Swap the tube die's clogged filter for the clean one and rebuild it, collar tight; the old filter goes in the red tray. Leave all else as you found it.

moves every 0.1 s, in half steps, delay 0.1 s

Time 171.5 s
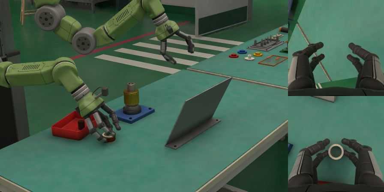C520 R475662612557580482470500405022t519480645i518518645m482526646r482473646e366612646 L540625710549587493414547479064t519540647i518460646m482459647r482540646e444611725

Rt500491503i500513504m500498500r500502500
Ri500522509r500502501
Rt500487505
Rm500497500r500505500
R497498499m500496500
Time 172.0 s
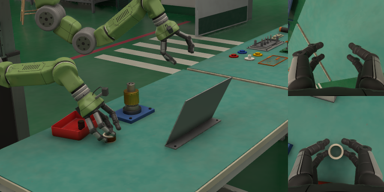C520 R475662612557580482470500405031t519476646i518523646m482527647r482472647e366612646 L540625710549587493414547479064t519540647i518460646m482459647r482540646e444611725

R498492501r500506499
R499482503m500494499r500506499
R503462516500496500500r500506499
R509446533500492500500m500493499r500507499
R516436556500488500500
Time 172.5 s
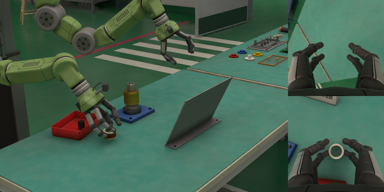C520 R476657614557580483472500404033t519476646i518524647m482528647r482473647e366612646 L540625710549587493414547479064t519540647i518460646m482459647r482540646e444611725

R522432573500484500500m500492498r500508498
R525430582500480500500
R526430584500480500500m500491498
R526430584500480500500m500491498r500509497
R526432584500480500500m500490497
